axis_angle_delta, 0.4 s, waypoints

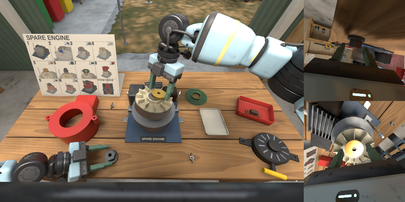R 509 -27 187, -22 16 -96, -71 -70 5, 68. L 321 167 37, 31 -81 -50, 93 36 -1, 54. Base. Head 0 52. Camera 180 0 546, 62 0 -79, 0 -100 0

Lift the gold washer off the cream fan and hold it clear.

right position: -0.1 0.0 -0.5; rotation: -0.82 -0.57 0.01 0.1; gripper: 3.9
left position: -0.5 1.1 3.0
